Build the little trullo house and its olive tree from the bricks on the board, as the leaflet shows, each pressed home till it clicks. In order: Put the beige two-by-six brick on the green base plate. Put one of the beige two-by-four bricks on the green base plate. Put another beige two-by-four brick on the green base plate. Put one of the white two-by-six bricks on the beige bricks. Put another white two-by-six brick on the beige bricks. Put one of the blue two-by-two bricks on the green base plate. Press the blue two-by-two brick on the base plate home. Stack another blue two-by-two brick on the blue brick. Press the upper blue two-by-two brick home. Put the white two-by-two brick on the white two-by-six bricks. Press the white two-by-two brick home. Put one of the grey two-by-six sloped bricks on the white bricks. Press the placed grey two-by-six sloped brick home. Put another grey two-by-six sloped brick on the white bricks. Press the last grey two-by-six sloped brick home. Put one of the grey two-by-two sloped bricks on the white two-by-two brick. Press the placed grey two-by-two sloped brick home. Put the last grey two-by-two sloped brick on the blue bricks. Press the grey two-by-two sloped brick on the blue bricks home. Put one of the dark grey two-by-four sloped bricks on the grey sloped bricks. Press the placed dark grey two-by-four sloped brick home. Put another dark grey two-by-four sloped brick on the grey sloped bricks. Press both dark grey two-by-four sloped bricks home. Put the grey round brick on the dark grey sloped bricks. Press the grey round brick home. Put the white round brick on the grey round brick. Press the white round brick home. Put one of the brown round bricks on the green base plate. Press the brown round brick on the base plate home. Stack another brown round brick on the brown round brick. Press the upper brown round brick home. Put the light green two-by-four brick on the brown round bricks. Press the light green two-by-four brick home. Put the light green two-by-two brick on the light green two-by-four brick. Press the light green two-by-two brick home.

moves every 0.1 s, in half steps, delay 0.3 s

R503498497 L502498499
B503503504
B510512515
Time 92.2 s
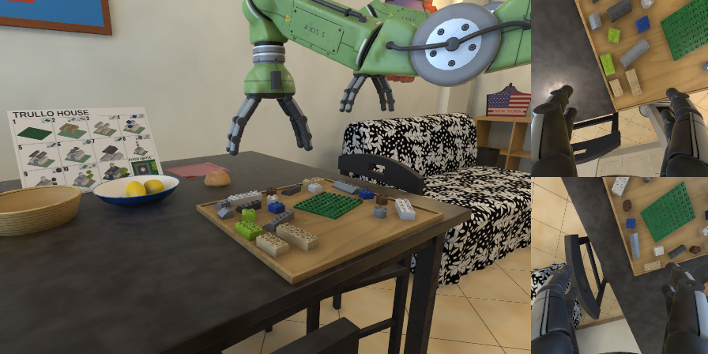C515 R576510489500600500404500472126t518426647i518574647m482574647r482426647e626466432 L500524398500600500596500528126t518574647i518426647m482426647r482574647e562486359

B519524530
B527535543
B533542553
B536547558
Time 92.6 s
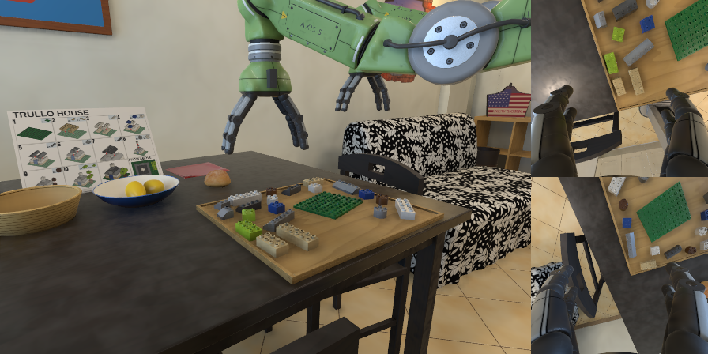C515 R566509488499600500405499468126t518426647i518574647m482574647r482426647e616466434 L494523394499600500595501532126t518574647i518426647m482426647r482574647e555486358

B536547559
B533544554
B528536546
L513492497 B521526534
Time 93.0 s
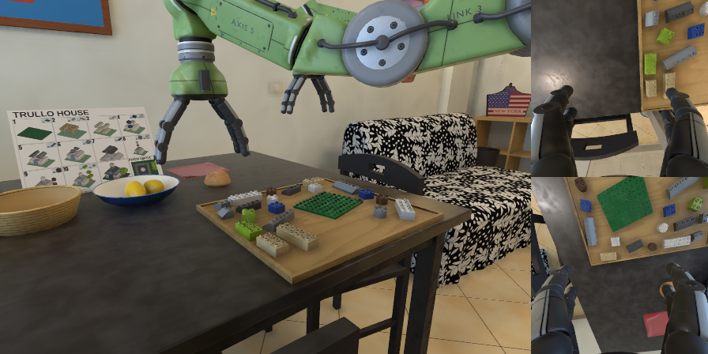C515 R524511485500600499411500455126t518426647i518574647m482574647r482426647e589466438 L466525382500600500589500545126t518574647i518426647m482426647r482574647e537486355

B512514519
hold
hold
hold
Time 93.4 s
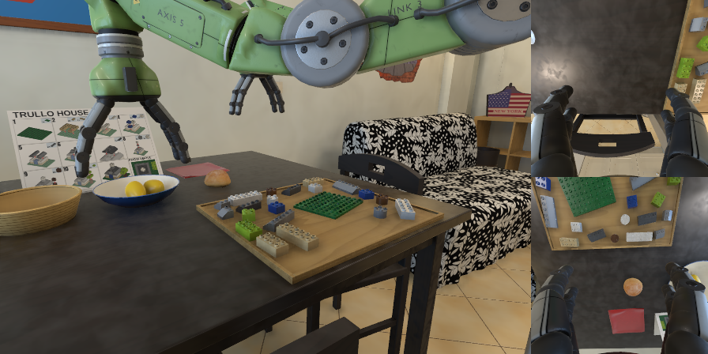C515 R490510476501600500417501444126t518426647i518574647m482574647r482426647e556466437 L445525366501600500583499556126t518574647i518426647m482426647r482574647e518486348

hold
hold
hold
hold
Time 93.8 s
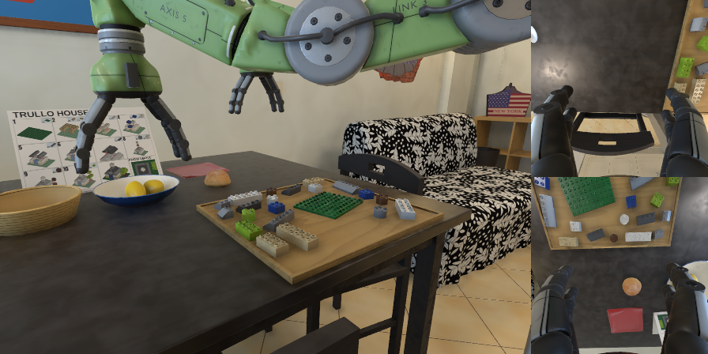C515 R492510476500600500417499445126t518426647i518574647m482574647r482426647e556466437 L447523367500600500583500556126t518574647i518426647m482426647r482574647e518486348

hold
hold
hold
hold
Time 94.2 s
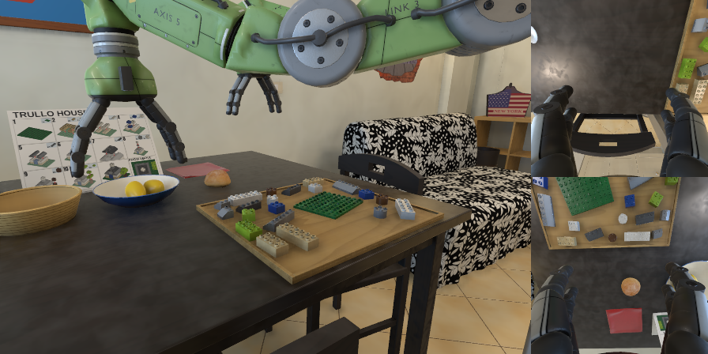C515 R491510476500600500417500444126t518426647i518574647m482574647r482426647e555466437 L446524366500600500583500556126t518574647i518426647m482426647r482574647e517486348

R502488499e498488501 L500490500e496490501
R502472499e498472501 L502472499e498474501
R503458497e498458501 L502456499e498460501
R506456498e498456501 L504456499e498458501
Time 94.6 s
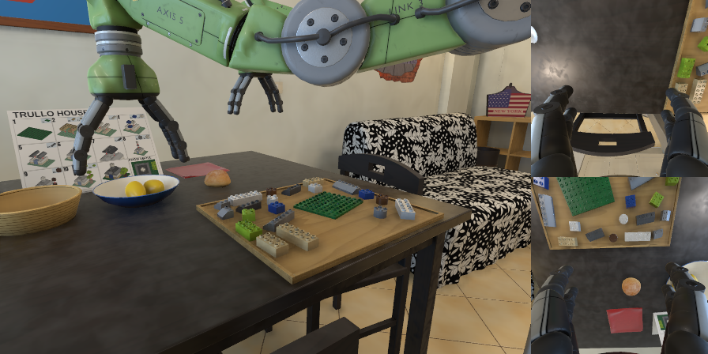C515 R491510476500600500417500444126t518426647i518574647m482574647r482426647e555466437 L446524366500600500583500556126t518574647i518426647m482426647r482574647e517486348

R506464498e498464501 L504464499e498466501
R504480499 L504480499
hold
hold
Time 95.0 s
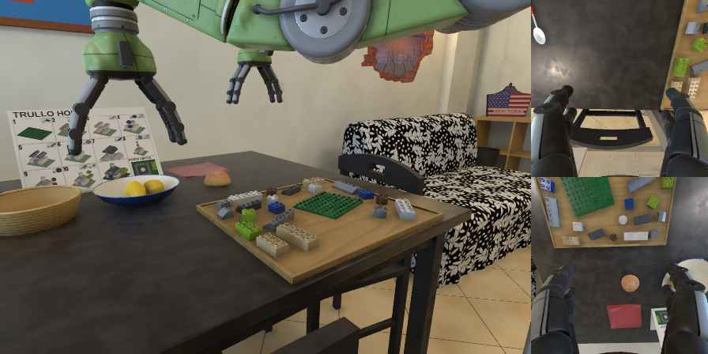C515 R491501476500600500417500444126t518426647i518574647m482574647r482426647e555457437 L446515366500600500583500556126t518574647i518426647m482426647r482574647e517477348

hold
hold
R508504488t500502500i500499500m500499500r500501500 L504498505500506500500t500498500i500502500m500502500r500498500
R512512477t500507500i500493500m500493500r500507500 L503500510500514500500t500493500i500507500m500507500r500493500
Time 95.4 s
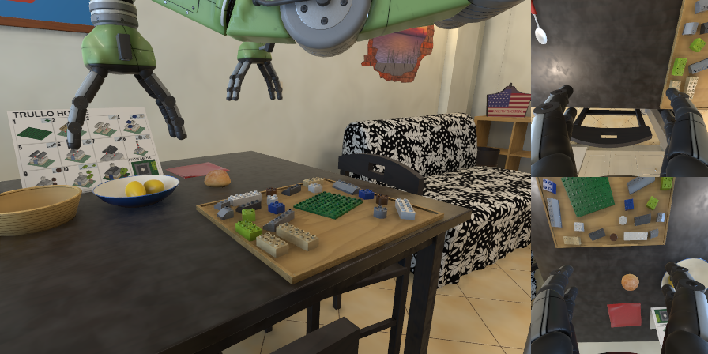C515 R491501476500600500417500444126t518426647i518574647m482574647r482426647e555456437 L446515366500600500583500556126t518574647i518426647m482426647r482574647e517477348

R515524459t500512500i500488500m500488500r500512500e505518491 L501502520500526500500t500488500i500512500m500512500r500488500e491512508
R518532444500498500500t500511500i500489500m500489500r500511500e521546465 L500504528500536500500t500489500i500511500m500511500r500489500e486514511
R523544424t500509499i500489499m500489499r500511499e529566453 L499504537501546502500t500491500i500511500m500511500r500489500e486508514
R527550410500498500500t500506500i500489500m500489500r500511500 L500508544501554502500t500494500i500511500m500511500r500489500
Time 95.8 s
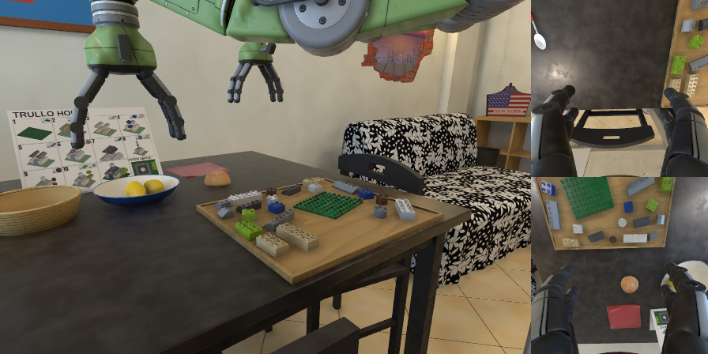C515 R492503472500600500417500444118t518433647i518567647m482567647r482433647e557460434 L446515369501600500588500547118t518567647i518433647m482433647r482567647e516477349

R530546403500496500500t500505500i500489500m500489500r500511500 L500506547501560502500t500495500i500511500m500511500r500489500
R530548398t500505500i500488500m500488500r500512500e538548443 L500508547500560500500t500495500i500511500m500511500r500489500e492502509
R530546398499498498500t500506500i500489500m500489500r500511500 L498508548500560500500t500494500i500511500m500511500r500489500
R530546398499498498500t500508500i500489500m500489500r500511500 L497508544501562502500t500492500i500511500m500511500r500489500
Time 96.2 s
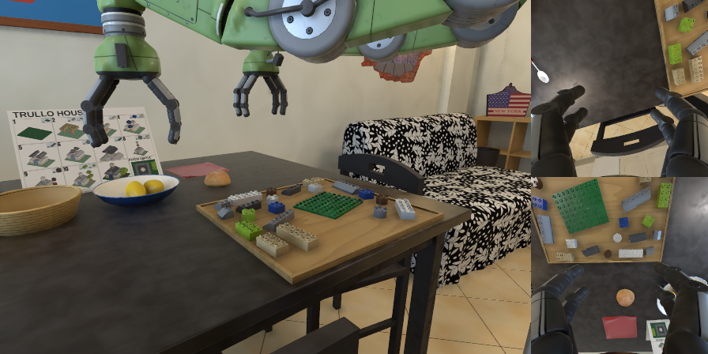C515 R496512457499600500418500443097t518442647i518555647m482555647r482445647e562471426 L445517376500600500599500516097t518558647i518445647m482445647r482555647e514478351

R530548401499496498500t500509500i500488500m500488500r500512500 L497510518501562502500t500492500i500512500m500512500r500488500
R527546400t500509500i500488500m500488500r500512500 L494510489501560502500t500491500i500512500m500512500r500488500
R530550401499498498500t500509500i500490500m500490500r500510500 L494508471501560502500t500491500i500510500m500510500r500490500
R530552401499498498500t500509500i500495500m500495500r500505500 L495510465500560500500t500491500i500505500m500505500r500495500
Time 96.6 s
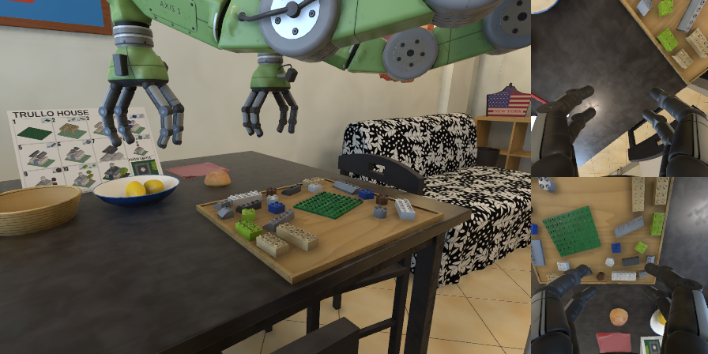C515 R502522435499600501419500441076t518450647i518542647m482542647r482458647e571482414 L444519386500600500596500471077t518550647i518457647m482457647r482543647e512478355

R528558405498496501500t500511500i500497500m500497500r500503500 L497510477500560500500t500490500i500504500m500504500r500496500
R524564413t500504500i500493499m500493499r500507499 L494510492500560500500t500499499
R523572424499498498500t500515497i500476493m500476493r500524493 L495512507500560500500t500491498i500517496m500517496r500483496
R521574437499498498500t500503500i500500499m500500499r500500499 L496512514500560500500t500497500i500501500m500501500r500499500
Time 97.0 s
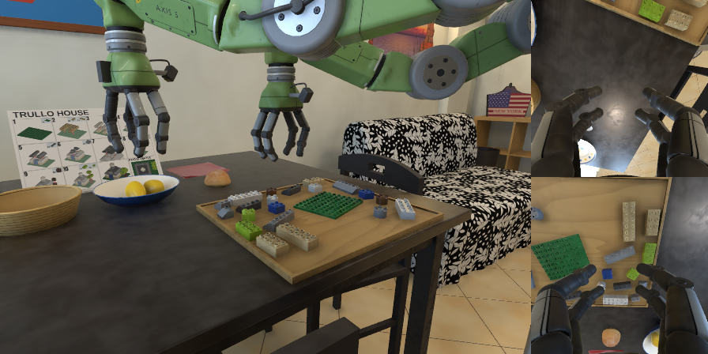C515 R507533414500600501420500440055t518461647i518532647m482532647r482468647e579491404 L442522380500600500574500433056t518539647i518468647m482468647r482532647e512477353

R514572455t500502500i500506501m500506501r500494501 L497512515500560500500t500495500i500498500m500498500r500502500
R510564471 L497510518501560502500t500498501
R506550485 L497510518501560502500
R505538493 L497510518501560502500e491506508
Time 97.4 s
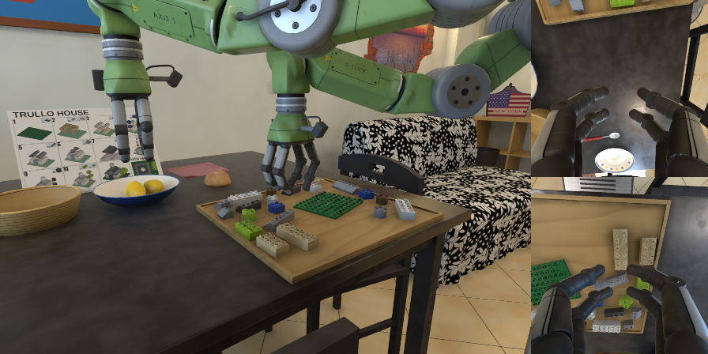C515 R511548399501600500421501438033t518472646i518520644m482520644r482480644e586500398 L441524382500600500538500407040t518532646i518476646m482476646r482524646e511476353

R503524497e506506501 L495510517498560501500e489508509
R503516500e504500502 L497510518500560500500
R501508502e503496500 L497508515500554500500
R503508500e503502500 L499510511501548502500
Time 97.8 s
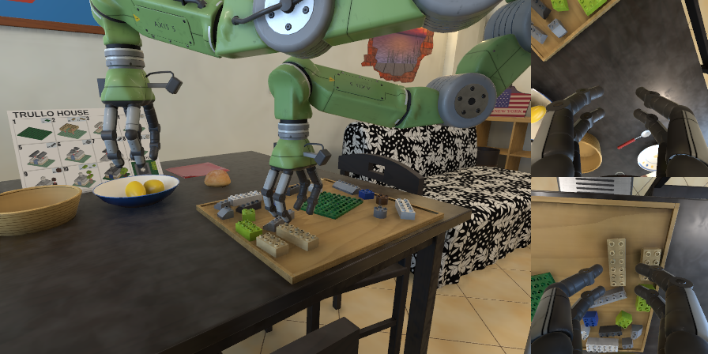C515 R512559396501600500421501438045t518469646i518530647m482530647r482470647e588504397 L439527386500600500489500401044t518530647i518470646m482470646r482530646e509477355

Re500500500 L500504510501538502500
R503500500 L502504509500530500500
R503500500 L499502506500520500500
L500500503501514502500
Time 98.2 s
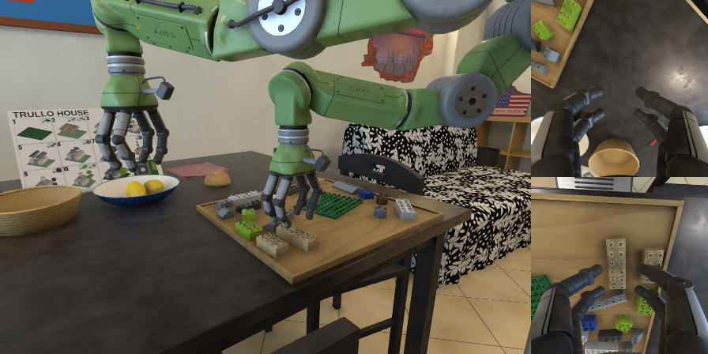C515 R512561396500600500421500438045t518469646i518530647m482530647r482470647e589504397 L438530389500600500455500411044t518530647i518470646m482470646r482530646e508476357

hold
L503498500
hold
hold
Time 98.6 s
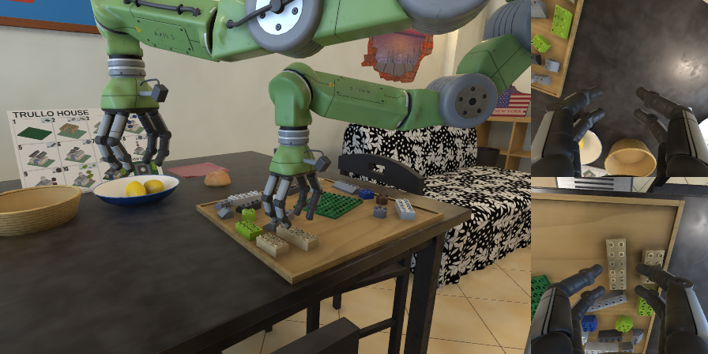C515 R512561396500600500421500438045t518469646i518530647m482530647r482470647e589504397 L438530390500600500445500416044t518530647i518470646m482470646r482530646e508476357

hold
L504498499
R504498499 L504496499
L504496499
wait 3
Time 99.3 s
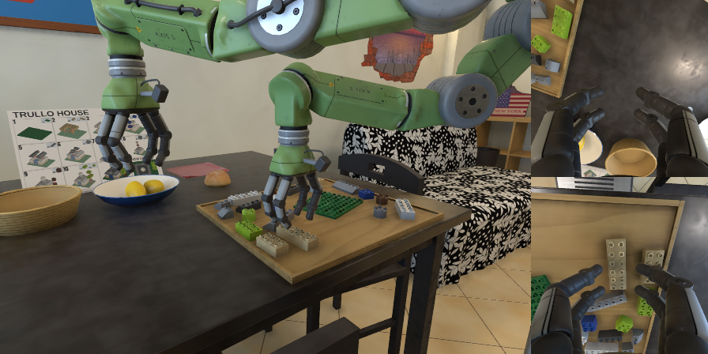C515 R512561396500600500421500438045t518469646i518530647m482530647r482470647e589504397 L438530390500600501445500416044t518530647i518470646m482470646r482530646e508476357

R506506498
R509514498
R510522497
R510526497501500502500
R509526498
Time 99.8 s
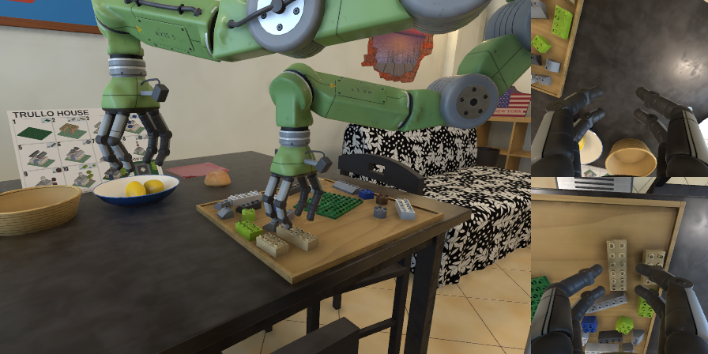C515 R513562396500600500421500438045t518469646i518530647m482530647r482470647e590505397 L438530390500600500445500416044t518530647i518470646m482470646r482530646e508476357

R506522498
R502514499
R502510499
hold
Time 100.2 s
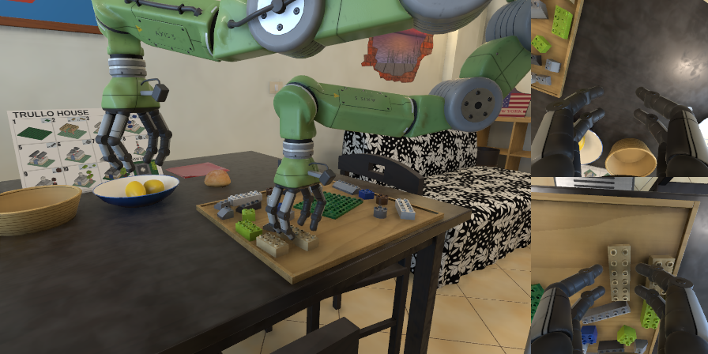C515 R514568396500600501421500438045t518469646i518530647m482530647r482470647e591506397 L438530390500600501445500416044t518530647i518470646m482470646r482530646e508476357

R503502500
hold
hold
hold
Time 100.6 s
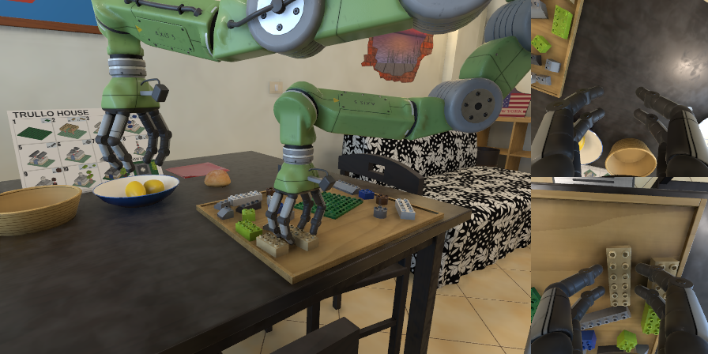C515 R514569396500600501421500438045t518469646i518530647m482530647r482470647e591506397 L438530390500600501445500416044t518530647i518470646m482470646r482530646e508476357

Rt500505500i500495500m500495500r500505500
Rt500511500i500489500m500489500r500511500
Rt500511500i500488500m500488500r500512500
Rt500511500i500489500m500489500r500511500
Rt500509497i500486495m500486495r500514495
Rt500522490i500468484m500468484r500532484
Rt500533480i500453469m500453469r500546469
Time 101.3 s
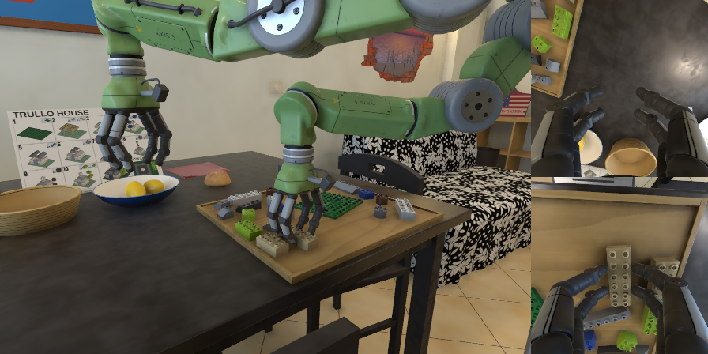C515 R514569396500600501421500438029t518478647i518523647m482523647r482477647e591506397 L438530390500600501445500416044t518530647i518470646m482470646r482530646e508476357

Rt500534480i500453469m500454469r500546469
Rt500533481
Rt500532482r500545471
hold
hold
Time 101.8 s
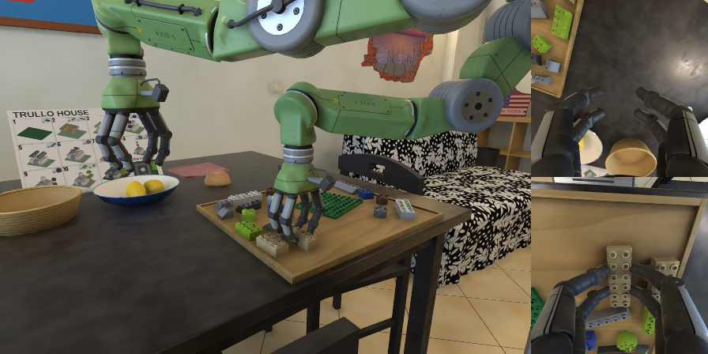C515 R514569396500600501421500438024t518481645i518521646m482521646r482480645e591506397 L438530390500600500445500416044t518530647i518470646m482470646r482530646e508476357

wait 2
R502492499
R503482500
R505468506498504501500
R510454518498514501500
R515448537500526500500
R520454556502540499500
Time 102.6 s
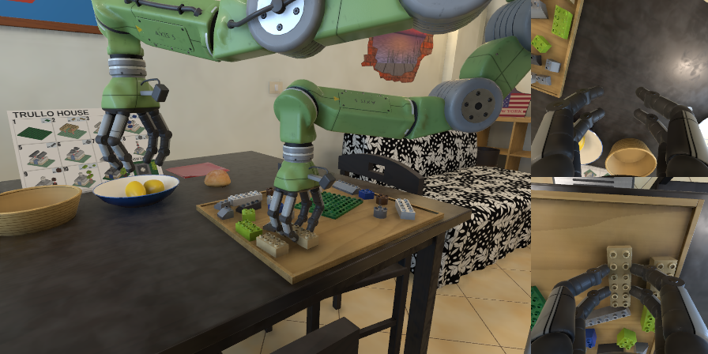C515 R514568396500600501421500438024t518481645i518521646m482521646r482480646e591506397 L438530390500600501445500416044t518530647i518470646m482470646r482530646e508476357

R524464568500548500500
R527472574499554498500
R528480575499556498500
R526486577502556499500
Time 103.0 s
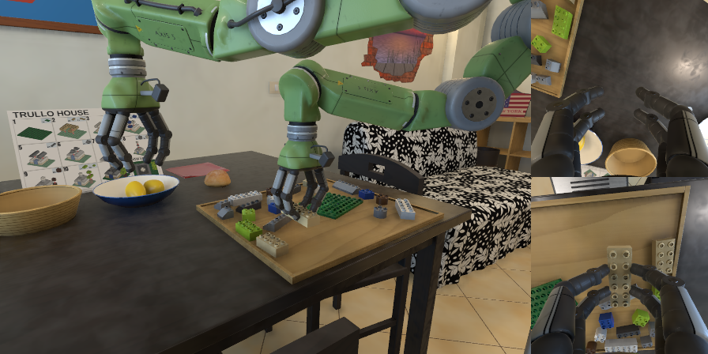C515 R516558403499600500412499453024t518481645i518521646m482521646r482480646e594505399 L438530390500600501445500416044t518530647i518470646m482470646r482530646e508476357

R526490577502554499500
R528494575502554499500
R528500575500554500500
R528504575500556500500
